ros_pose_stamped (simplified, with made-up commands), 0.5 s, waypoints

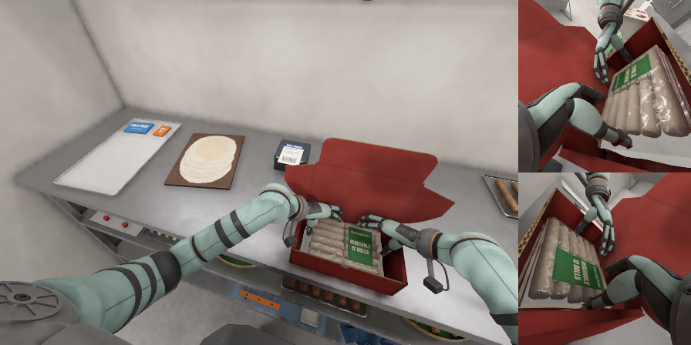R 463 -162 913, 18 25 -95, 54 78 31, 77, tips 19 0 106, 18 89 104, 3 90 106. L 463 -29 912, 17 -25 -95, -53 79 -30, 81, tips 18 6 105, 18 -89 104, 3 -90 105. Base. Head 19 41. Camera 105 26 1441, 67 24 -70, 32 -95 -2
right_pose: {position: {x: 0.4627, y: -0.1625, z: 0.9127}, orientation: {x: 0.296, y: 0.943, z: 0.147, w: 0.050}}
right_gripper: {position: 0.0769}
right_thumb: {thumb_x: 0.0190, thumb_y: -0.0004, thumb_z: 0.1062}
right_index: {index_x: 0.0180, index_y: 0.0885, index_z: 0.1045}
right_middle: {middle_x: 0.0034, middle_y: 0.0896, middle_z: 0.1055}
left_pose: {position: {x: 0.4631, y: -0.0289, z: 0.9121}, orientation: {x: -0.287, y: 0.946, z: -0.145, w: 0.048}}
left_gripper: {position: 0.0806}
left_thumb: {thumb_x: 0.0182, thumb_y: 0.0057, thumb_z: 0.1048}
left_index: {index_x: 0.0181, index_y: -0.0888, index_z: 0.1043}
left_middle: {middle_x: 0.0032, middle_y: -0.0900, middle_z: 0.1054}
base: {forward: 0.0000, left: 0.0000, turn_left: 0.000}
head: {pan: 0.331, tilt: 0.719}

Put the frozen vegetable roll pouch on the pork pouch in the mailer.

right_pose: {position: {x: 0.4619, y: -0.1623, z: 0.9134}, orientation: {x: 0.300, y: 0.941, z: 0.149, w: 0.049}}
right_gripper: {position: 0.0741}
right_thumb: {thumb_x: 0.0189, thumb_y: 0.0012, thumb_z: 0.1063}
right_index: {index_x: 0.0181, index_y: 0.0895, index_z: 0.1037}
right_middle: {middle_x: 0.0034, middle_y: 0.0898, middle_z: 0.1055}
left_pose: {position: {x: 0.4629, y: -0.0292, z: 0.9137}, orientation: {x: -0.292, y: 0.944, z: -0.148, w: 0.046}}
left_gripper: {position: 0.0657}
left_thumb: {thumb_x: 0.0192, thumb_y: -0.0010, thumb_z: 0.1062}
left_index: {index_x: 0.0180, index_y: -0.0890, index_z: 0.1047}
left_middle: {middle_x: 0.0031, middle_y: -0.0901, middle_z: 0.1054}
base: {forward: 0.0000, left: -0.0001, turn_left: 0.000}
head: {pan: 0.328, tilt: 0.720}
